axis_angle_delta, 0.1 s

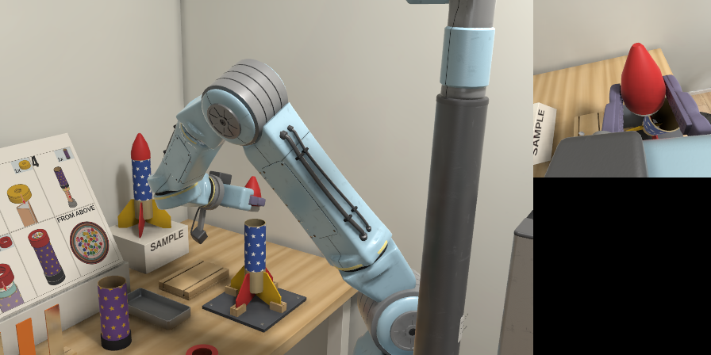R 479 -143 225, -11 -92 -37, -99 9 8, 43. Camera -258 825 660, 54 -78 -30, -82 -57 1

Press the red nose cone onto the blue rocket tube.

position: -1.6 0.8 0.1; rotation: -0.95 -0.18 -0.27 9.2; gripper: 4.1
